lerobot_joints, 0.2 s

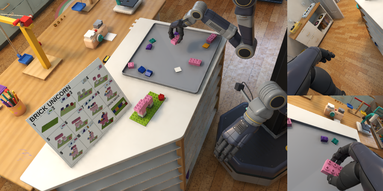R joints 57 -4 -3 126 -6 -85 24, 279 -470 109, 16 4 -99, 25 -97 0, 26, tips 15 26 124, 24 68 125, 6 68 125, -10 43 56, -22 41 51. L joints 46 52 -52 107 35 -98 26, 516 231 235, 0 0 -100, -100 0 0, 96, tips 15 12 123, 21 -106 124, 4 -106 125, -13 -107 122, -28 -104 102. Torso joints 572. Base. Camera 909 553 1139, -22 -59 -78, -86 49 -14
{"right_j1.pos": 56.6, "right_j2.pos": -4.0, "right_j3.pos": -3.4, "right_j4.pos": 126.0, "right_j5.pos": -6.3, "right_j6.pos": -84.5, "right_j7.pos": 24.1, "right_grip.pos": 27, "right_thumb_x.pos": 14.9, "right_thumb_y.pos": 26.5, "right_thumb_z.pos": 123.9, "right_index_x.pos": 23.8, "right_index_y.pos": 67.7, "right_index_z.pos": 125.1, "right_middle_x.pos": 5.8, "right_middle_y.pos": 67.8, "right_middle_z.pos": 125.3, "right_ring_x.pos": -10.1, "right_ring_y.pos": 42.6, "right_ring_z.pos": 56.0, "right_little_x.pos": -21.8, "right_little_y.pos": 41.4, "right_little_z.pos": 51.1, "left_j1.pos": 45.8, "left_j2.pos": 52.4, "left_j3.pos": -51.9, "left_j4.pos": 107.3, "left_j5.pos": 34.6, "left_j6.pos": -98.2, "left_j7.pos": 26.1, "left_grip.pos": 100, "left_thumb_x.pos": 15.1, "left_thumb_y.pos": 12.0, "left_thumb_z.pos": 123.1, "left_index_x.pos": 21.1, "left_index_y.pos": -105.7, "left_index_z.pos": 124.2, "left_middle_x.pos": 4.0, "left_middle_y.pos": -106.2, "left_middle_z.pos": 125.3, "left_ring_x.pos": -12.5, "left_ring_y.pos": -106.9, "left_ring_z.pos": 121.5, "left_little_x.pos": -28.1, "left_little_y.pos": -104.4, "left_little_z.pos": 102.2, "t1.pos": 572.5, "forward.pos": 0.0, "left.pos": 0.0, "turn_left.pos": 0.0}

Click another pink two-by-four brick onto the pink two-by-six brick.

{"right_j1.pos": 50.0, "right_j2.pos": -2.6, "right_j3.pos": -9.8, "right_j4.pos": 124.9, "right_j5.pos": -12.6, "right_j6.pos": -86.3, "right_j7.pos": 33.4, "right_grip.pos": 12, "right_thumb_x.pos": 17.0, "right_thumb_y.pos": 46.5, "right_thumb_z.pos": 117.9, "right_index_x.pos": 22.7, "right_index_y.pos": 58.0, "right_index_z.pos": 122.3, "right_middle_x.pos": 5.4, "right_middle_y.pos": 58.6, "right_middle_z.pos": 121.7, "right_ring_x.pos": -10.6, "right_ring_y.pos": 42.1, "right_ring_z.pos": 56.4, "right_little_x.pos": -21.2, "right_little_y.pos": 40.9, "right_little_z.pos": 51.4, "left_j1.pos": 45.8, "left_j2.pos": 52.4, "left_j3.pos": -51.9, "left_j4.pos": 107.3, "left_j5.pos": 34.6, "left_j6.pos": -98.2, "left_j7.pos": 26.1, "left_grip.pos": 100, "left_thumb_x.pos": 15.1, "left_thumb_y.pos": 12.0, "left_thumb_z.pos": 123.1, "left_index_x.pos": 21.1, "left_index_y.pos": -105.7, "left_index_z.pos": 124.2, "left_middle_x.pos": 4.0, "left_middle_y.pos": -106.2, "left_middle_z.pos": 125.3, "left_ring_x.pos": -12.5, "left_ring_y.pos": -106.9, "left_ring_z.pos": 121.5, "left_little_x.pos": -28.1, "left_little_y.pos": -104.4, "left_little_z.pos": 102.2, "t1.pos": 572.5, "forward.pos": 0.0, "left.pos": 0.0, "turn_left.pos": 0.0}
